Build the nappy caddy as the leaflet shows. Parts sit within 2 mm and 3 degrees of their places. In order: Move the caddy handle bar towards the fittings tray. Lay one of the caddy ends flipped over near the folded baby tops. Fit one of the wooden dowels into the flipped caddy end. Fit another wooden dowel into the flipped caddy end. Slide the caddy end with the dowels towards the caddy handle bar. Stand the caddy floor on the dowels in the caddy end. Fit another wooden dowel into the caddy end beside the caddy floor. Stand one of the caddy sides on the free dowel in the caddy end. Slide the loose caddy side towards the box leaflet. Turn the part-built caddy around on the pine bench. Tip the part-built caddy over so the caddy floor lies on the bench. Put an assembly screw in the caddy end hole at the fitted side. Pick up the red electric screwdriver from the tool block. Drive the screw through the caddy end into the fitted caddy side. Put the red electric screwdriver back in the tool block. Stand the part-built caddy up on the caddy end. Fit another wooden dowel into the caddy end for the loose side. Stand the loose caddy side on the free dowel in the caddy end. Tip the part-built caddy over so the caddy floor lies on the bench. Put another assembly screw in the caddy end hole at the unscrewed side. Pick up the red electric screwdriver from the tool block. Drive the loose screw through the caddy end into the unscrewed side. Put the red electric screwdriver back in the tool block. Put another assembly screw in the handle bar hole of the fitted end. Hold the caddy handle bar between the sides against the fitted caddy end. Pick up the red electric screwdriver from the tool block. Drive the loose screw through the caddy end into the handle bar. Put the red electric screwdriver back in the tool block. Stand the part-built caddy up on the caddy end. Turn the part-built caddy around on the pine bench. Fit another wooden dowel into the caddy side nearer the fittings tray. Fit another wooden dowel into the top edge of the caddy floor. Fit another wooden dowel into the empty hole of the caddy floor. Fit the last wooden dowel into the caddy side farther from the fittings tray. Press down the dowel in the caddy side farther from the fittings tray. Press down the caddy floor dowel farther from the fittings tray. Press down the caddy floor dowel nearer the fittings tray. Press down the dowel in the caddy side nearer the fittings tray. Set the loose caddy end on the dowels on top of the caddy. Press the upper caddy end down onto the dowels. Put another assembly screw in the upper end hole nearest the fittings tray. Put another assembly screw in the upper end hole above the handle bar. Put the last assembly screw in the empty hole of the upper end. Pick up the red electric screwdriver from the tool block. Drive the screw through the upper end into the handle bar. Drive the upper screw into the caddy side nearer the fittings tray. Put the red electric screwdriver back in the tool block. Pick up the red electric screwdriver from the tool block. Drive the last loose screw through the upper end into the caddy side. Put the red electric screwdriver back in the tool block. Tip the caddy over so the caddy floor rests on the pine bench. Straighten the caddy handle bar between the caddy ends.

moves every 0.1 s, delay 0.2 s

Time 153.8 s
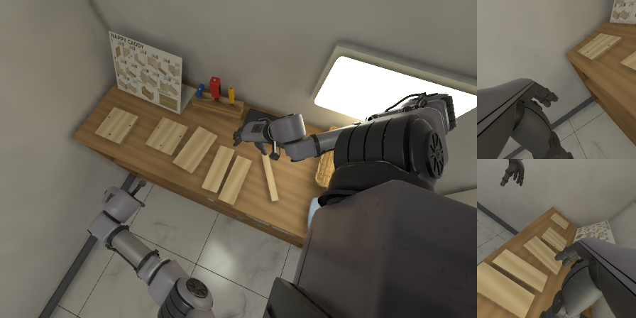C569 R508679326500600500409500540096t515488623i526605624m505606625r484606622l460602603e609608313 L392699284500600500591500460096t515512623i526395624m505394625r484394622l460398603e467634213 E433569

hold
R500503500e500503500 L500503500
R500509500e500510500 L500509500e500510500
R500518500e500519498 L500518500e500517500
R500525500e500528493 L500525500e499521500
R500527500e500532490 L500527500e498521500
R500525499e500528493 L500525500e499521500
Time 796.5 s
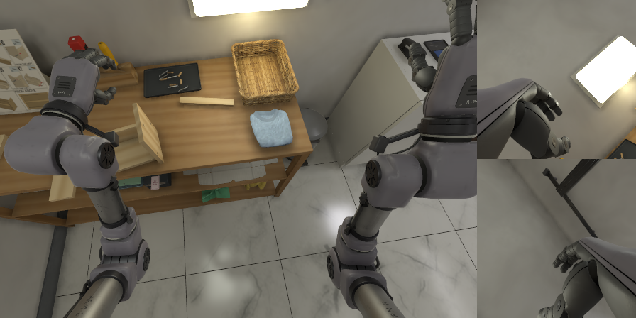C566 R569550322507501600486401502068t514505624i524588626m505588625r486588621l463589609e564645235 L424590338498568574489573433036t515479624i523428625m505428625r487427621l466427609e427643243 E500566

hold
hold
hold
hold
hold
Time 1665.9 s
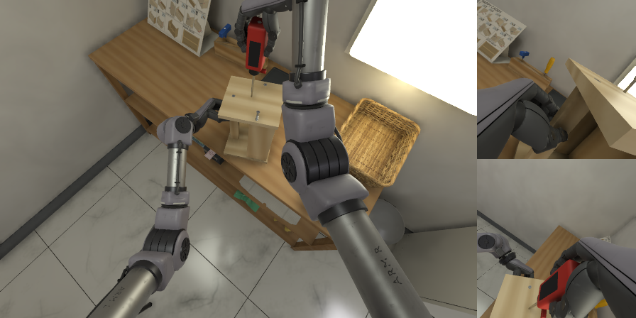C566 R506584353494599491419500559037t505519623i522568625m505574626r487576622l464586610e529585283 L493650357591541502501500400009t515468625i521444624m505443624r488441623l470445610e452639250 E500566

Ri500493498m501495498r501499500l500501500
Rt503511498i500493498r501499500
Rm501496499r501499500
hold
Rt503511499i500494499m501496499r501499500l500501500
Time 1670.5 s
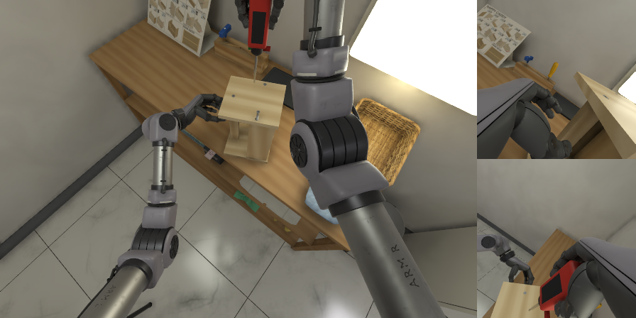C566 R507569353494599491419500559032t496522621i522565624m505574626r486579622l464584610e531573285 L481645357591541501501501400046t515483624i523423625m505423625r487423622l466423610e443639251 E500566

hold
hold
hold
L484493500
Rt517546482i498478491r502492499 L467484500
L454471501
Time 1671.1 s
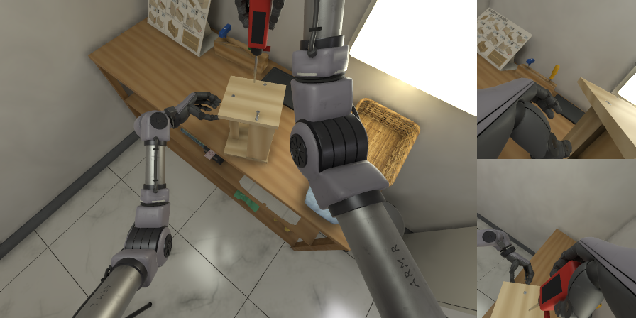C566 R507569353494599491419500559032t496522621i522565624m505574626r486579622l464584610e530573285 L479644357591541501500501400046t515483624i523423625m505423625r487423622l466423610e439639252 E500566

L456460501
L478450501
L506446500
L531453500
L540467501
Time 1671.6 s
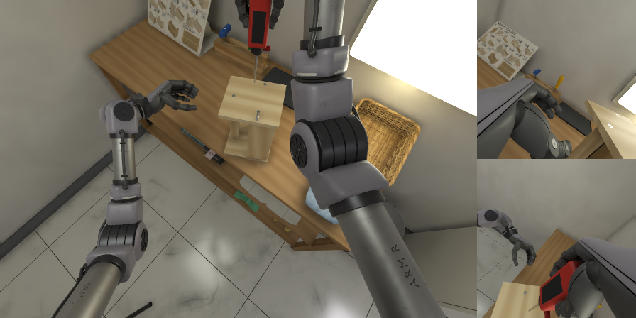C566 R506569353494599491419500559032t495522621i522565624m505574626r486579622l464584610e531573285 L462625357591541501501501400046t515483624i523423625m505423625r487423622l466423610e428635256 E500566

L538478500
L528486500
L515494500
hold
L500500500
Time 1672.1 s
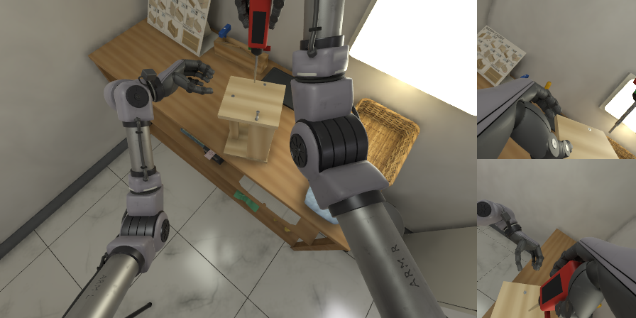C566 R507569353494599491419501559032t495522621i522565624m505574626r486579622l464584610e530573285 L479612357591541501501501400046t515483624i523423625m505423625r487423622l466423610e442632260 E500566

hold
hold
R500495500e500497500 L500497501e500496500
R500489500e500490500 L500490501e500489500
R500481501e500483500 L500482501e500482500
R500476501e501477500 L500476500e500478501
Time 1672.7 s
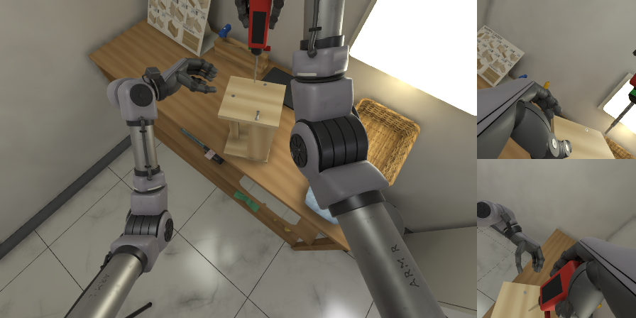C566 R507569353494599491419500559032t495522621i522565624m505574626r486579622l464584610e531572285 L479612357591541501501501400046t515483624i523423625m505423625r487423622l466423610e442631260 E500566

R500471501e501473501 L500472500e500476502
R500472500e501473500 L500473500e500476502
R500476501m500481493r502492499e500478500 L500478501e500478501
R500478500r502492499e500479500 L500479500e500478500
R500478500r502492499e500479500 L500479500e500478500
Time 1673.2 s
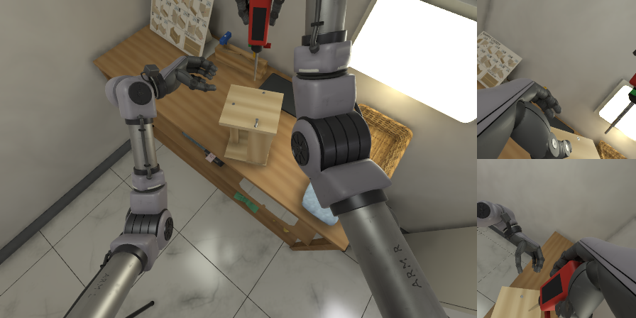C566 R507568353494599491419500559032t495522621i522565624m505574626r486579622l464584610e531571285 L479610357591541501501501400046t515483624i523423625m505423625r487423622l466423610e443631261 E500566

R500478500r502492499e500479500 L500478500e500478500
R500477500r502492499e500478500 L500478500e500478500
R500477500r502492499e500478500 L500478500e500478500
R500476500r502492499e500478500 L500478500e500478500
R500477501r502492499e500479500 L500479500e500478500
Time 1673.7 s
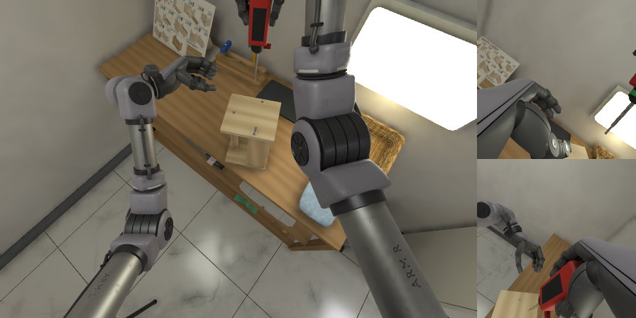C566 R506568353494599491419500559032t495522621i522565624m505573626r486579622l464584610e531571285 L479610357591541501501501400046t515483624i523423625m505423625r487423622l466423610e443631261 E500566

R500480501r502492499e500481500 L500481500e500479499
R500485500r502492499e500485500 L500486501e500481498
R500492500r502492499 L500492500e500488499
Rr502491499
Rr502491499
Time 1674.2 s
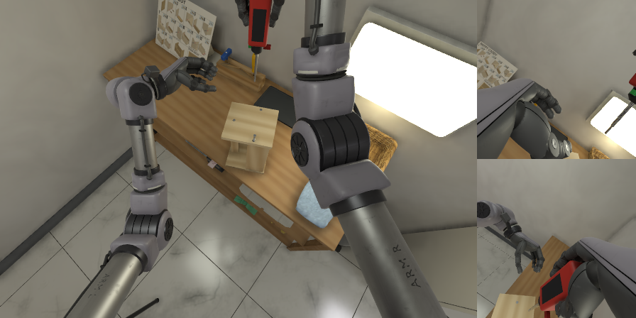C566 R507569353494599491419500559032t495522621i522565624m505573626r486579622l464584610e530573285 L479611357591541501501501400046t515483624i523423625m505423625r487423622l466423610e442632260 E500566

Rr502491499
Rr502491498 L500499501
Rr502491498
Rr502491498 B504499505
Rt517546482r502492499 B511498514
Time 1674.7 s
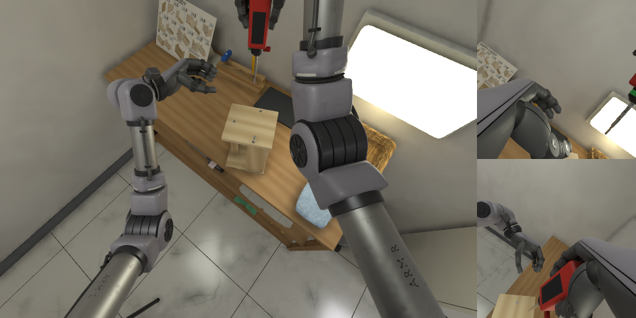C566 R506570353494599491419500559032t495522621i522565624m505573626r486579622l464584610e530573285 L479612357591541501501501400046t515483624i523423625m505423625r487423622l466423610e442632260 E500566

Rr502492499 B521496527
Rr502492499 B531495539
Rr502491498 B540494550
Rr502491498 B547493559
Rr502491498 B554492568
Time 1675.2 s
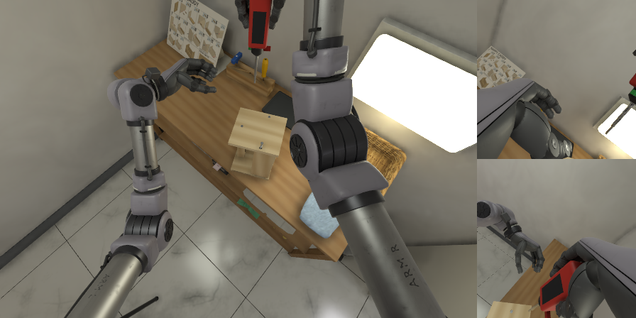C566 R506570353494599491419501559031t494522621i522564624m505573626r486579622l464584610e529573288 L479612357591541501501501400046t515483624i523423625m505423625r487423622l466423610e442632261 E500566

Rt519545482r502492499 B560491575
Rr502492499 B562491578
Rr502492499 B566492583
Rr502492499 B566492583
Rr502492499 B565492583
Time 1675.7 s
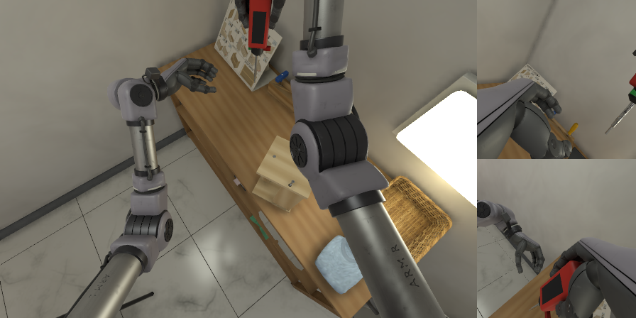C566 R506570353494599491419501559032t494522621i522564624m505573626r486579622l464584610e528573289 L479612357591541501501501400046t515483624i523423625m505423625r487423622l466423610e441632262 E500566

Rr502492499 B561492578
Rr502492499 B557492572
Rr502492499 B552493565
Rr502491499 B544493556
Rr502491499 B537494548
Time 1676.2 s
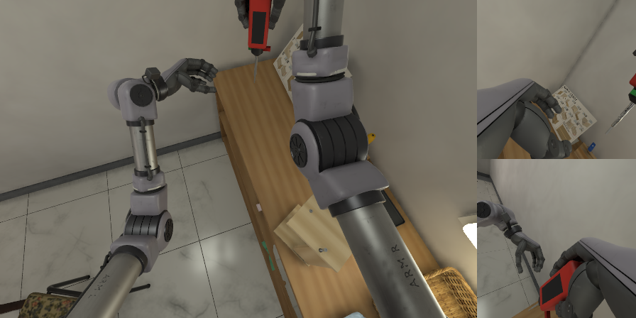C566 R506569353494599491419501559032t494522621i522564624m505573626r486579622l464584610e529573288 L479612357591541501501501400046t515483624i523423625m505423625r487423622l466423610e441632261 E500566

Rr502491499 B528495536
Rr502491498 B519497524
Rr502491498 B509498512
Ri498478491r502491498
Rr502492499
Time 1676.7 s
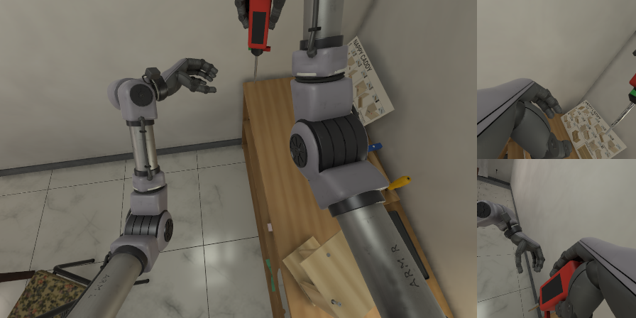C566 R506569353494599491419501559032t495522621i522564624m505573626r486579622l464584610e530573285 L479612357591541501500501400046t515483624i523423625m505423625r487423622l466423610e442632260 E500566

Rr502492499
Rt518546482r502492499
Rr502492499
Rr502492499
Rr502491499
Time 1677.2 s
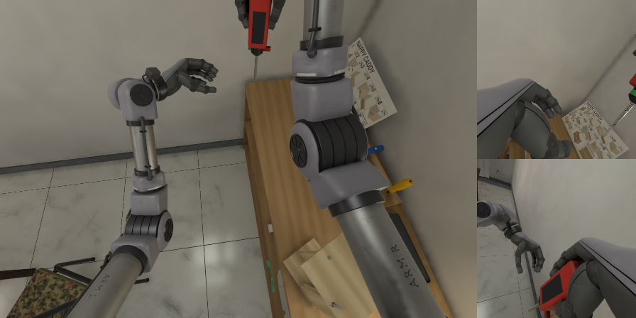C566 R506569353494599491419500559032t495522621i522564624m505573626r486579622l464584610e531573285 L479612357591541501501501400046t515483624i523423625m505423625r487423622l466423610e442632260 E500566

Rr502491499
Rr502491498
Rr502491498
R506502502500503500500r502491498 L498499500501500501500
R520510506500511500500r502492499 L495497498502499503500
R536519509500519500500r502492499 L490495496504498506500
R549528509501526499500r502492499 L485493493506496510500
R555532508501529499500r502491499 L481491492508496512500
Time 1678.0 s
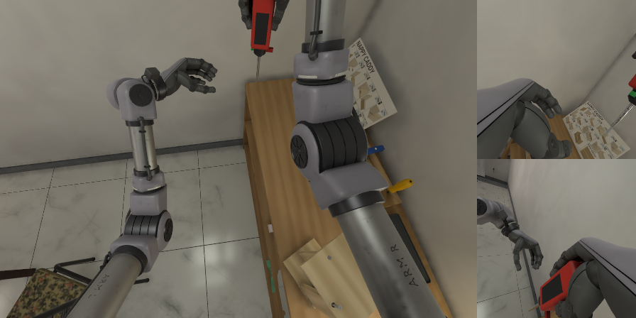C566 R511572355493599492426500567032t495522621i522564624m505573626r486579622l464584610e533579285 L478611357590543503501503400046t515483624i523423625m505423625r487423622l466423610e442633260 E500566

R558535506500531499500r502491499 L479489491509496513500
R557534504500531499500r502491499 L479490491509495513500
R557534502500531499500r502491498 L480490491508495514500
R559535500500531499500r502491498 L479490491508495514500
R558533498500531499500r502491498 L480490491509496514500
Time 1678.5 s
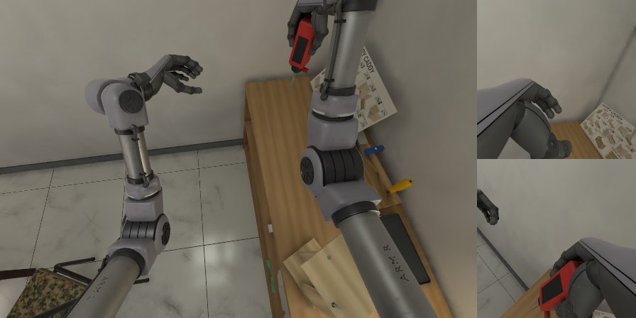C566 R540589358491600497469500595032t495522621i522564624m505573626r486579622l464584610e543600281 L467607353578560517507519402046t515483624i523423625m505423625r487423622l466423610e440635257 E500566

R558534496500531498500r502492499 L479490491509496514500
R558535494500531498500r502492499 L480490491509495514500
R557534492500531499500r502492499 L479490491509495513500
R558534490500531499500r502491499 L480491491509495513500
R557534489500531499500r502491499 L479492491509495514500
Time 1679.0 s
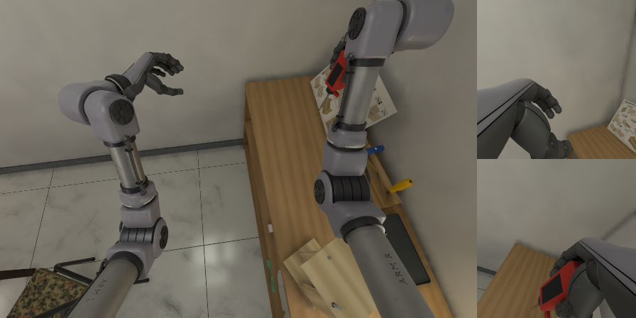C566 R569607355491600502523500597032t495522621i522564624m505573626r486579622l464584610e555615273 L456602349560573534509536407046t515483624i523423625m505423625r487423622l466423610e438636255 E500566

R555533487500530498500r502491498 L480491491508496514500
R557534485500531498500r502491498 L479491491509496514500
R555533483500530499500r502491498 L480492491509495513500
R554532482500529499500r502492499 L481492491509495513500
R555532480500529499500r502492499 L480491491509495514500
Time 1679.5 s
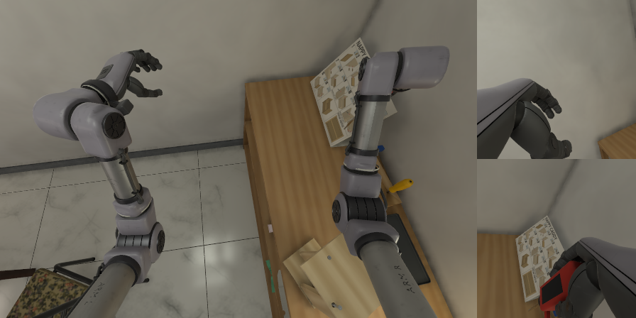C566 R598625348494600506570500571032t495522621i522564624m505573626r486579622l464584610e568625263 L444598345538578550505552415046t515483624i523423625m505423625r487423622l466423610e436639252 E500566

R554532478500529499500r502492499 L480492491508495514500
R553532477500529499500r502491499 L480492492508495513500
R554532475500530499500r502491499 L481492492508496513500
R553531474500529499500r502491498 L483494493508496512500
R549532474500527499500r502491498 L485494494507496510500
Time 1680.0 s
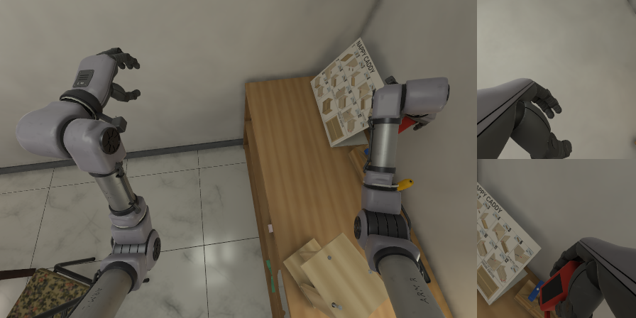C566 R626642337499600508596499527032t495522621i522564624m505573626r486579622l464584610e581628254 L433594341515575564498565424046t515483624i523423625m505423625r487423622l466423610e431641248 E500566

R541533476500522499500r502491498 L488496495506497509500
R527533483500515499500r502492499 L489496496504498507500
R514531490499508499500r502492499 L491497496503498506500
R503523497r502492499 L494497497503498504500
R500512501r502491499
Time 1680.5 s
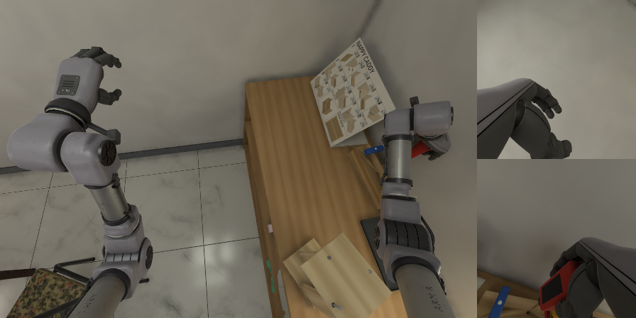C566 R646659325503600508599498489032t495522621i522564624m505573626r486579622l464584610e588628249 L425591339500569572491572431046t515483624i523423625m505423625r487423622l466423610e427643244 E500566

Rr502491499
R500498501r502491499
Rr502491498
Rt517541486i499481493m500483494r502492498
Rt515534491i499485495m500485495r502493499l499502499
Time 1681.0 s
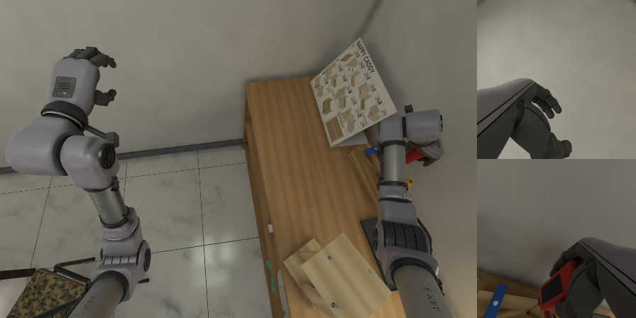C566 R646664325503600507599498488032t495522621i522564624m505573626r486579622l464584610e587629249 L424590338497567574490573433046t515483624i523423625m505423625r487423622l466423610e427643243 E500566

Rt514526495i499489497m501488496r502495499
Rt511522496i499491497m501489496r502496500l499503499
Rt509519497i500492498m501490497r502497500
Rt507518497i500492497m501491497r502498500
Rt507517498m501492498r502497500
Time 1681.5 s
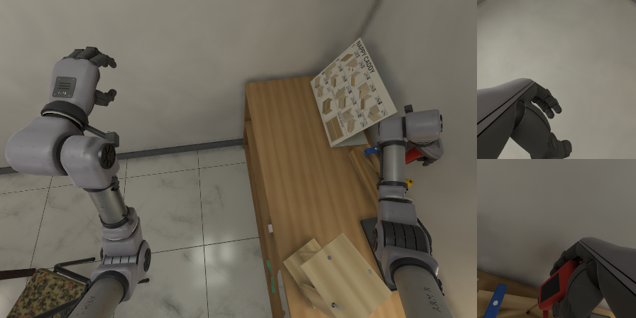C566 R646664325503600507599497488034t500520623i522566625m505573626r487577622l464584611e587629249 L424590338497567574490573433046t515483624i523423625m505423625r487423622l466423610e427643243 E500566

Rt507516498i500492498m501492498r502498500
Rm501492498r502498500
Rt506516498m501493498r501498499
Ri500492498m501493498r501498499
Ri500492498m501494498r501499500
